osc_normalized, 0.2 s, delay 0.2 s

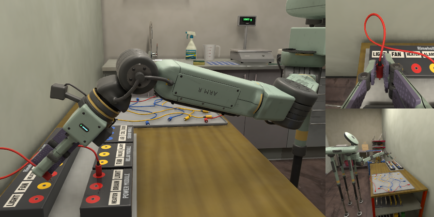R 941 391 114, 71 0 -71, 0 -100 0, 12. Base. Camera 768 894 357, -9 -96 -27, -100 9 0

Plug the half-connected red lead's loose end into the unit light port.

[0.095, -0.002, -0.008, 0.000, 0.000, 0.000, 0.82, 0.000, 0.000, 0.000]
